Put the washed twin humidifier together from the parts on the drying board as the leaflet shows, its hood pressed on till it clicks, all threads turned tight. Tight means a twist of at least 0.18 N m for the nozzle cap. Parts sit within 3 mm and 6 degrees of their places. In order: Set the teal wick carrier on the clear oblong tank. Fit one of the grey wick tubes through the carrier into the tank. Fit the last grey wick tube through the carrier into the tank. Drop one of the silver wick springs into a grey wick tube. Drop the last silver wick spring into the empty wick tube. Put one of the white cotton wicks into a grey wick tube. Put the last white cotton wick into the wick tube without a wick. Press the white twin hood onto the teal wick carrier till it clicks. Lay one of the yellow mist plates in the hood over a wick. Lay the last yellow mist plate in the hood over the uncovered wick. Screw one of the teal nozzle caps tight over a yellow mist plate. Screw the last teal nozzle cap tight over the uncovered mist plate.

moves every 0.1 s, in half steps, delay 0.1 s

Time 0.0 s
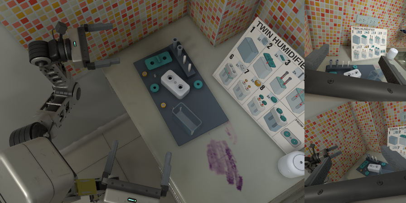C570 R487663283519510598596517480110e501715192 L465690367597515521521501402110e408753354

hold
R500496500 L500496500
R500482500e500482500 L500482500e500482500
R500466500e500466500 L500466500e500466498
R500454500e500454500 L500454500e500454500
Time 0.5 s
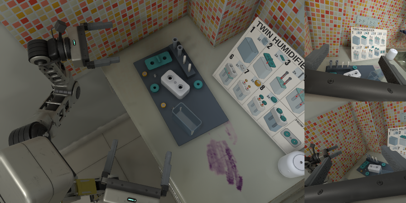C570 R487660283519510598596517480110e501713193 L465687367597515521521501402110e408752354

R500448500e500448502 L500446500e500446508
R500448500e500448502 L500448500e500448508
R500454500e500454500 L500456500e498456502
R500460500e500460500 L500460500e500462498
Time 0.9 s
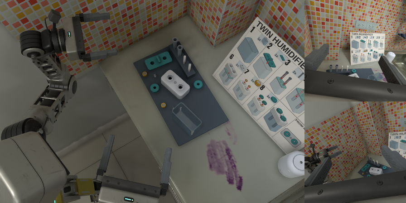C570 R487648283519510598596517480110e501700193 L465675367597515521521501402110e408739355

R500460500e500460500 L500458500e500460498
R500464500e500464498 L500464500e501464494
R500476500e499474496 L500476500e502476489
hold
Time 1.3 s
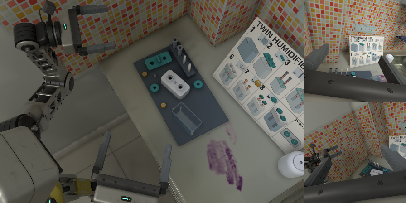C570 R487641283519510598596517480110e501694193 L465668367597515521521501402110e408732355

hold
L500500500
hold
hold
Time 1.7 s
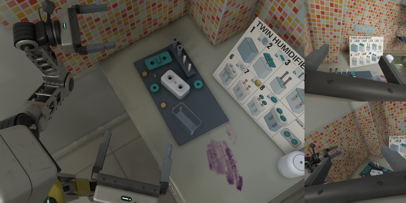C570 R487641283519510598596517480110e501693192 L465667367597515521521501402110e408731354

R500498500 B500500498
B500500489
B500500475
R502500498 B500500459
L503500497 B500500446
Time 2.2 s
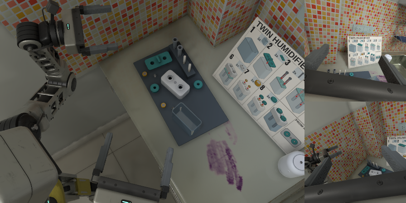C570 R489641279523510597595517475110e498692186 L471667364598515517517501401110e416731353

R502500498 B500500437
R500500498 B500500431
R500500498 B500500427
B500500427
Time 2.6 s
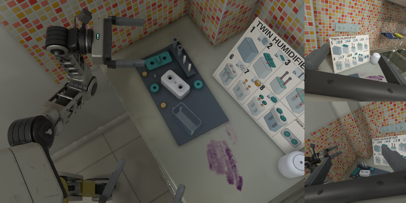C570 R495641261541510590589517457110e485693168 L494668348599515498497501400110e438731348

B500500432
B500500439
B500500449
B500500461
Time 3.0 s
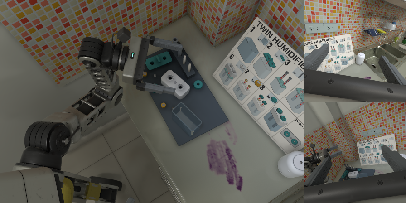C570 R497641244557510582580517442110e473693156 L511667330597515480480501402110e454731342

R500500502 B500500476
L498500502 B501500490
R499500504 L499500504 B510500499
B524500501
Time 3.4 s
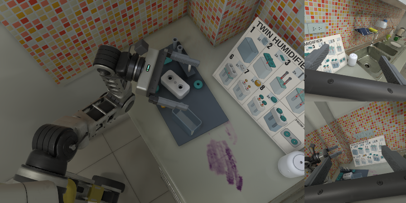C570 R497641237563510577575517436110e466693151 L518667321595515473472501404110e462731337

B540500500
B551500499
B557500500
R502500500 L500500500 B556500500
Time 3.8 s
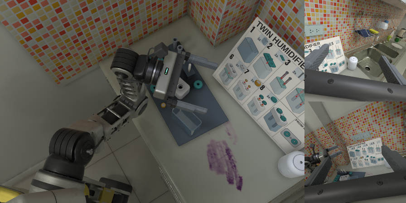C570 R512641233563510577575517436110e481692147 L532667318595515473472501404110e476731333

B550500500
B540500499
B526500499
B510500501
